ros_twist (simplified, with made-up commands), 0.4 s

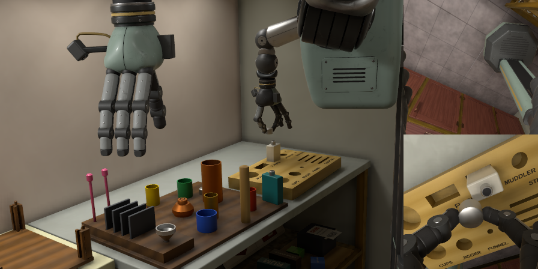R 300 -692 166, -1 -2 -100, -69 -72 2, 20, tips 0 -20 144, 23 78 145, 0 18 146, -23 78 145. L 334 448 433, 0 0 -100, 0 -100 0, 126, tips 0 76 145, 23 -74 147, 0 -74 147, -23 -74 147. Base. Camera 70 1122 599, 25 -94 -24, -97 -24 -5

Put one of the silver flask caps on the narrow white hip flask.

right_twist: {linear: {x: -0.027, y: -0.046, z: -0.027}, angular: {x: 0.00, y: 0.02, z: 0.11}}
right_gripper: {position: 0.006}
right_thumb: {thumb_x: 0.000, thumb_y: 0.000, thumb_z: 0.000}
right_index: {index_x: 0.000, index_y: 0.000, index_z: 0.000}
right_middle: {middle_x: 0.000, middle_y: 0.000, middle_z: 0.000}
right_ring: {ring_x: 0.000, ring_y: 0.000, ring_z: 0.000}
left_twist: {linear: {x: 0.001, y: -0.001, z: 0.000}, angular: {x: 0.00, y: 0.00, z: 0.00}}
left_gripper: {position: 0.126}
left_thumb: {thumb_x: 0.000, thumb_y: 0.000, thumb_z: 0.000}
left_index: {index_x: 0.000, index_y: 0.000, index_z: 0.000}
left_middle: {middle_x: 0.000, middle_y: 0.000, middle_z: 0.000}
left_ring: {ring_x: 0.000, ring_y: 0.000, ring_z: 0.000}
cmd_vel: {linear: {x: 0.000, y: 0.000}, angular: {z: 0.000}}
